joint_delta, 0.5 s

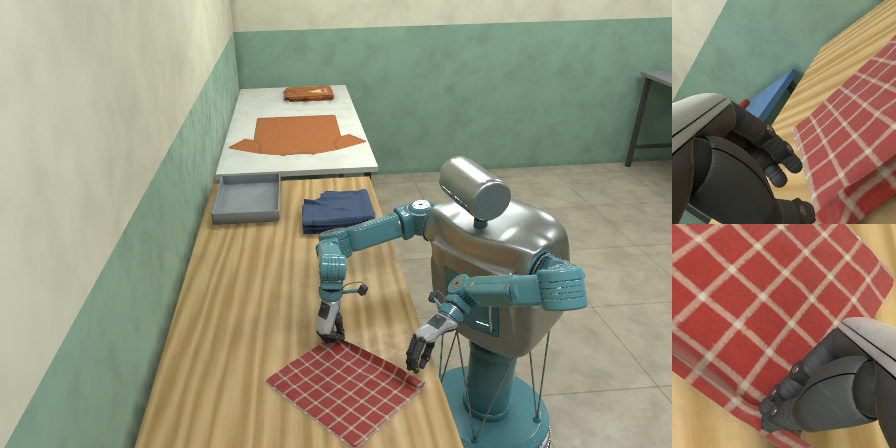R joints 101 24 -66 82 73 -104 48, 592 -120 34, -50 -4 -87, 86 8 -50, 0, tips 13 40 126, 21 46 124, 4 51 126. L joints 143 29 -122 138 44 -85 123, 545 122 68, 38 4 -92, -92 -9 -38, 24, tips 14 -26 125, 23 -66 127, 4 -64 126. Torso joints 109. Base. Camera 1362 815 1018, -56 -69 -46, -77 64 -2

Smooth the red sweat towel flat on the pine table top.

R501500501501501499500500t503519494i499496498m501494497 L473469465526441445570517t500507500i499491500m500491500 T499 B500500500
